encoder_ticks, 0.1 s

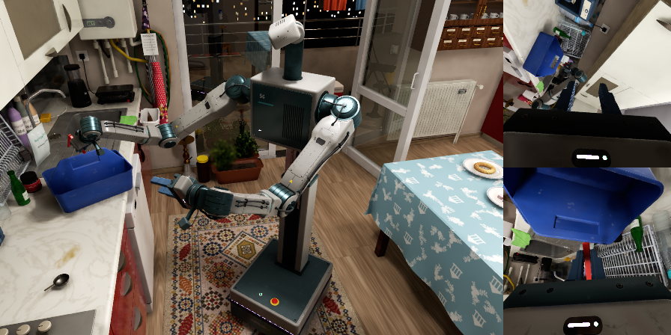R joints 37 44 78 -9 -109 60, 566 -740 280, -10 -70 -71, 99 -3 -10, 10. L joints 50 -13 74 71 -85 -122, 718 -93 423, 8 -99 -8, 39 -4 92, 40. Torso joints 887. Camera 1266 576 1012, -71 -45 -54, -54 84 0
2473,2551,2937,1943,813,2729,10,2621,1894,2884,2857,1081,655,40,887

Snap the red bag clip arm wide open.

2461,2575,2898,1966,825,2856,0,2622,1895,2884,2857,1081,654,40,887
